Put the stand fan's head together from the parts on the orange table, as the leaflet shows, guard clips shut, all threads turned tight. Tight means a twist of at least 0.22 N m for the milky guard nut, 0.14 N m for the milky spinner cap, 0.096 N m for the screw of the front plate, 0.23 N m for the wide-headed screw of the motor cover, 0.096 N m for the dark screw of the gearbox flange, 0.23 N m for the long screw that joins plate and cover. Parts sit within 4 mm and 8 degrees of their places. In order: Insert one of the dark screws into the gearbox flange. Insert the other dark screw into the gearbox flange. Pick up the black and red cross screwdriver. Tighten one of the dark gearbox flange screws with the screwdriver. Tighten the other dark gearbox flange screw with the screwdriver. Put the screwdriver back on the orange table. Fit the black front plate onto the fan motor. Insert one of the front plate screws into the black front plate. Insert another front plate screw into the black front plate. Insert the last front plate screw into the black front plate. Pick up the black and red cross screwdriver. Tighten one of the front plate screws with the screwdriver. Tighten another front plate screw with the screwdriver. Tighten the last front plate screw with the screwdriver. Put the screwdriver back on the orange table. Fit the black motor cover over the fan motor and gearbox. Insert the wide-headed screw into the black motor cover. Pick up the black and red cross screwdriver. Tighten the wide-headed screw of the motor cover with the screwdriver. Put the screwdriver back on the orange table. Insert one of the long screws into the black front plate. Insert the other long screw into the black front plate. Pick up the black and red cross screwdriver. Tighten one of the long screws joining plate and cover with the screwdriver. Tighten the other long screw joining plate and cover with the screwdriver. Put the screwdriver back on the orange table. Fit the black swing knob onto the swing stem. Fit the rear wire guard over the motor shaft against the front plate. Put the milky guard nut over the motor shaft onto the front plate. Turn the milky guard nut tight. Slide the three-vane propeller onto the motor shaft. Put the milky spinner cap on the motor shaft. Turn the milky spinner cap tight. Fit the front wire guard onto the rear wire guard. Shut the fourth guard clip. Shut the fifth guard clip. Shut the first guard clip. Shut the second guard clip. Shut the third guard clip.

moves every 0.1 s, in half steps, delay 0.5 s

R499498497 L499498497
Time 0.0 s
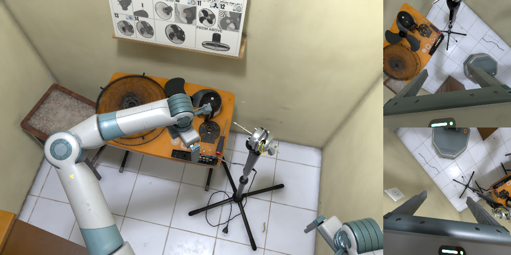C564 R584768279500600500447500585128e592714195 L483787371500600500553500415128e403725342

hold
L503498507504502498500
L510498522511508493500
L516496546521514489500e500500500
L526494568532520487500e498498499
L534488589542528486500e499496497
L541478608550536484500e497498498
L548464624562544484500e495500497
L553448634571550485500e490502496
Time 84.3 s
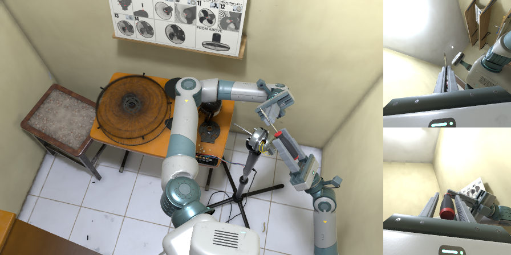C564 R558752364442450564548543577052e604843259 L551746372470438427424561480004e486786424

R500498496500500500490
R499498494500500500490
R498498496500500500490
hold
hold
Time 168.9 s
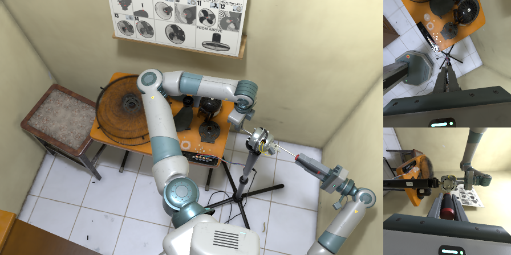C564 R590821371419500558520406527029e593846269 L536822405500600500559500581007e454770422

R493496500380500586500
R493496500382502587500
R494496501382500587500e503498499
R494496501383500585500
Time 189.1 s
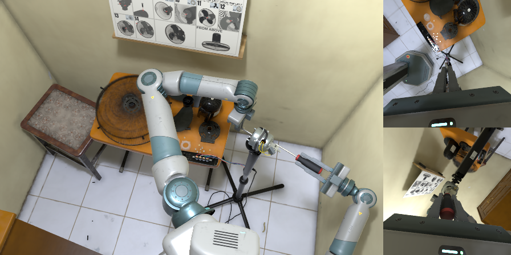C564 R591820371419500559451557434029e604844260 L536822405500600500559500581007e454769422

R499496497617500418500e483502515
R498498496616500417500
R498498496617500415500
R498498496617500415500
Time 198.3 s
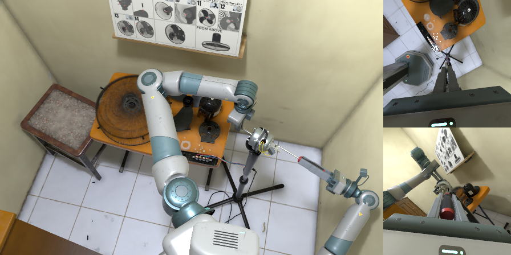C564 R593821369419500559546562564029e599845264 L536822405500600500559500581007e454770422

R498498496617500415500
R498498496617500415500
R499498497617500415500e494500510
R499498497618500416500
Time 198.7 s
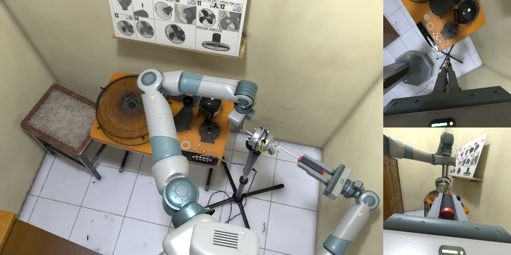C564 R593821369419500559558488580029e597846265 L536822405500600500559500581007e454769422

R499498497618500416500
R499500497612500419500
R499498497582500440500e495496508
R499498497548500464500
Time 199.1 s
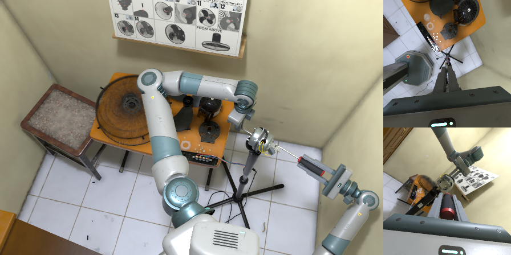C564 R593821369419500559536421550029e596846266 L536822405500600500559500581007e454770422

hold
hold
hold
hold
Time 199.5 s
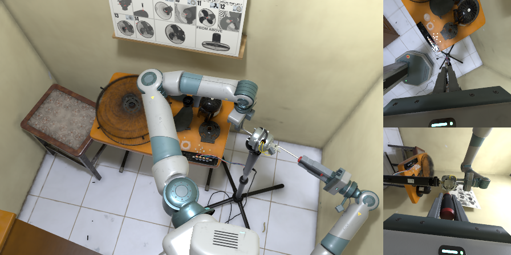C564 R593821369419500559496400494029e595846267 L536822405500600500559500581007e454770422

R491496504505502496500
R485496509509502494500
R485496509
R490496505505500496500
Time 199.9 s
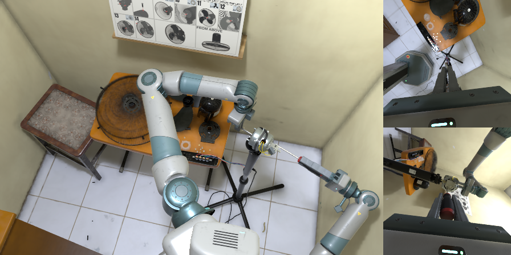C564 R593821369419500559489402485029e595846267 L536822405500600500559500581007e454770422

hold
hold
hold
R497498498
R494498499
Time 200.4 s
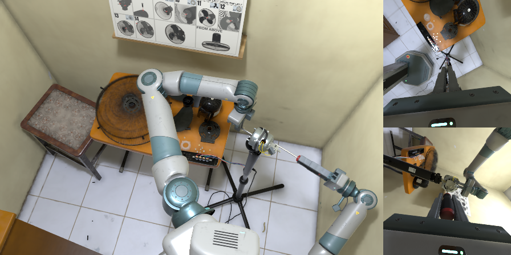C564 R591821371419500559487403482029e593846268 L536822405500600500559500581007e454770422

R490498501
R489498503
R491496504
hold
hold
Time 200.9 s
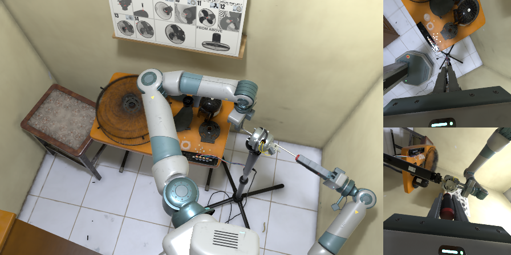C564 R591821371419500559486403482029e593846268 L536822405500600500559500581007e454770422

R494496501465500525500
R494498501429500553500
R494496501401500572500e501498503
R494496501388500581500
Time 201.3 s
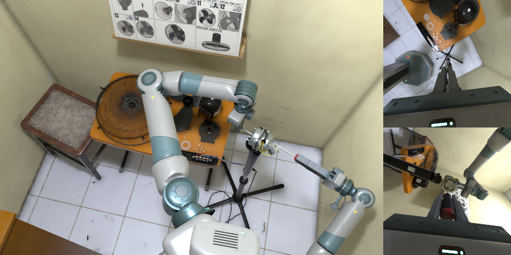C564 R590821371419500559486403482029e593846268 L536822405500600500559500581007e454770422

R493496500383500585500
R493496500382502587500
R493498500382502587500e501498498
R493496500382500587500
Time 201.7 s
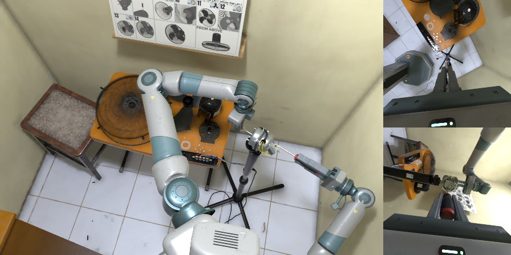C564 R590821371419500559507401509029e593846268 L536822405500600500559500581007e454770422

R494496501382500587500
R494496501382500587500e503498502
R494496501382500587500
R494496501382500587500
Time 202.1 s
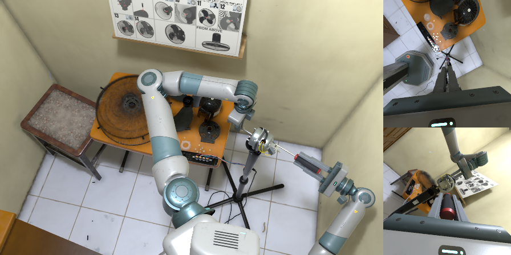C564 R590820371419500559546438563029e594846267 L536822405500600500559500581007e454770422

R494496501382500587500
R494496501382500587500e504498498
R493496500382502587500
R493496500381502588500
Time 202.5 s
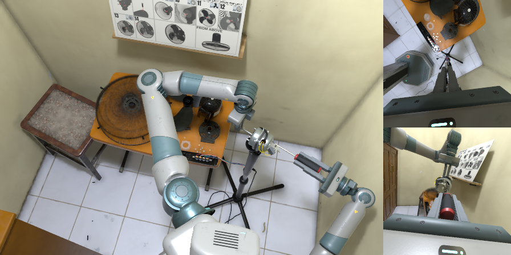C564 R590820371419500559559511580029e595846267 L536822405500600500559500581007e454770422

R494496501381502588500e505498496
R494496501381500588500
R494496501382500587500
R494496501382500587500e507496497
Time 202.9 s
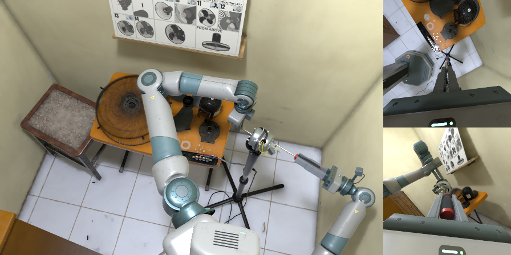C564 R590820372419500559536579550029e597846266 L536822405500600500559500581007e454770422

R494496501382502587500
R494496501382502587500
R494496501382502587500
R494496501382500587500e510496495
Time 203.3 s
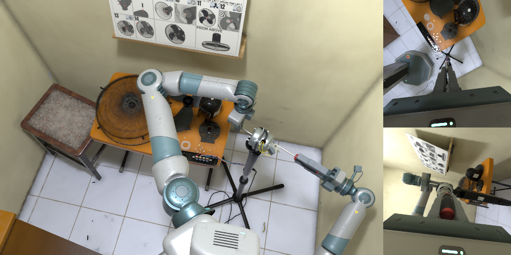C564 R590821372419500559492599489029e598845264 L536822405500600500559500581007e454770422

R494496501382500587500
R494496501382500587500
R494498501382502587500e511494493
R494498501382502587500
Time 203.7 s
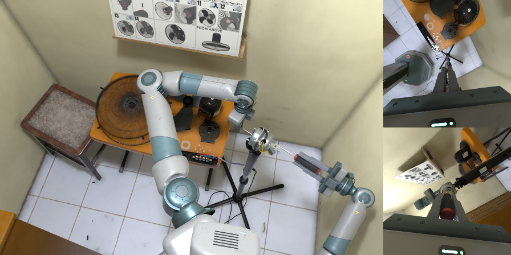C564 R590821371419500559453560436029e600845262 L536822405500600500559500581007e454770422

R494496501382500587500
R494496501387500583500e516492493
R494496501415500560500
hold
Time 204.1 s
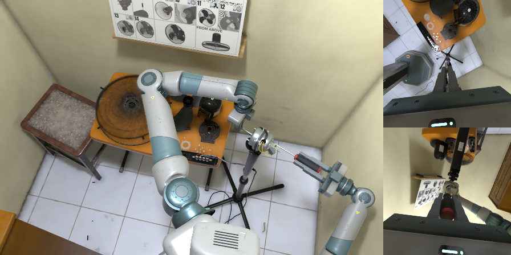C564 R590821372419500559442486420029e602844261 L536822405500600500559500581007e454770422

hold
R494498501491502506500
hold
hold
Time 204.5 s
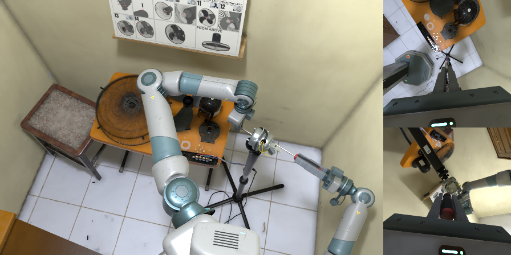C564 R590821372419500559462423448029e605843259 L536822405500600500559500581007e454770422

hold
R499498497
R504498493507500497500
R505498492538500474500
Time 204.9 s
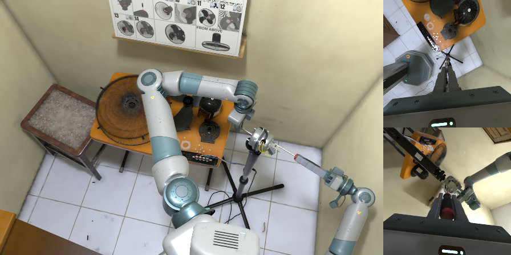C564 R590820372419500559467416456029e605843259 L536822405500600500559500581007e454770422

R504498493573500447500
R503498495603500425500e482506514
R499496497617500415500
R501496498622500411500
R499496497623502409500
R499498497625502409500e481504516
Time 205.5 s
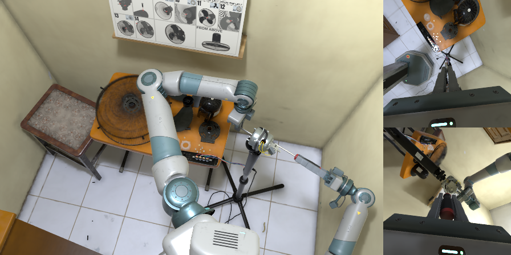C564 R590821371419500559459428444029e605844259 L536822405500600500559500581007e454770422

R499498497625500409500
R499498497625500409500
R499498497618500413500e486500515
R499496497587500436500
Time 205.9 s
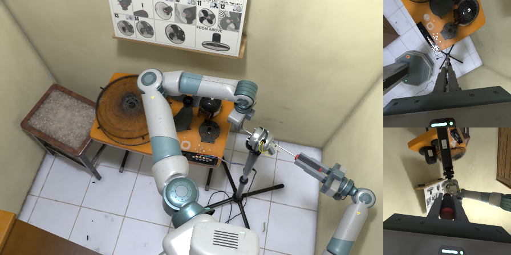C564 R590820371419500559441489420029e602844261 L536822405500600500559500581007e454770422

R497496498551500464500
R493496500
R491498504503500499500
R491498504465500525500
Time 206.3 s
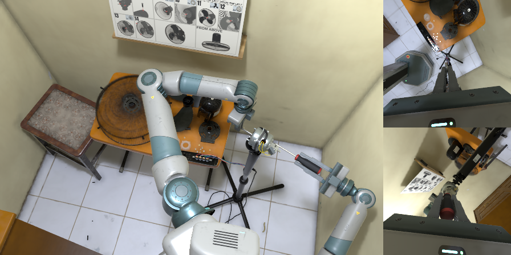C564 R590821371419500559456566440029e600845263 L536822405500600500559500581007e454769422

R491498504427500553500
R491498504397500575500e508496498
R492498502380500586500e508496498
R492498502376500590500
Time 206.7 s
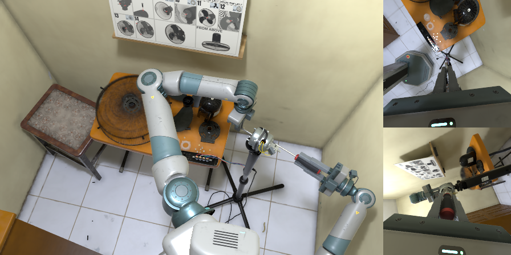C564 R590820371419500559472589463029e598846264 L536822405500600500559500581007e454769422

R491498504375500591500
R492498502375500591500
R494496501375500591500e516492493
R494496501375500591500
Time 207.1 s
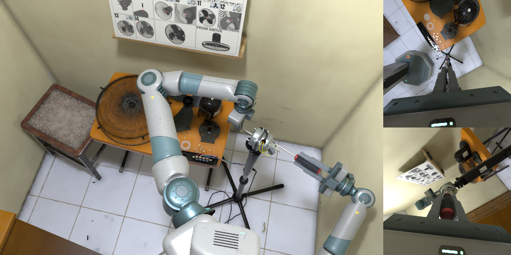C564 R590821371419499559452559435029e600845263 L536822405500600500559500581007e454769422

R494496501379500587500
R494496501412500565500
hold
R493498500478500517500
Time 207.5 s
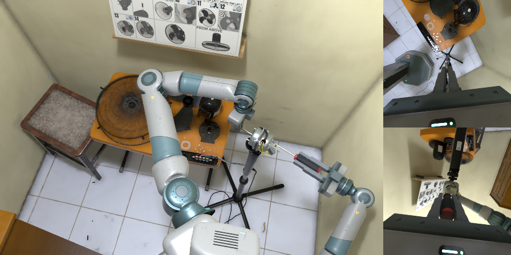C564 R590821372420500559442480421029e602844261 L536822405500600500559500581007e454770422

hold
hold
hold
L501496498500500500517
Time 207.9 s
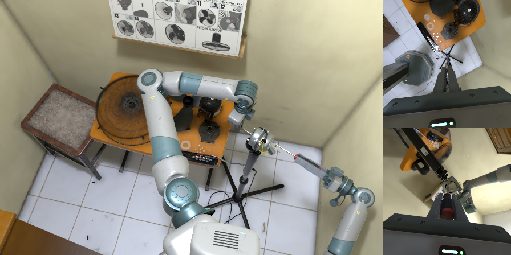C564 R590821372419500559464420451029e605843259 L536822405500600500559500581007e454770422

hold
hold
hold
hold
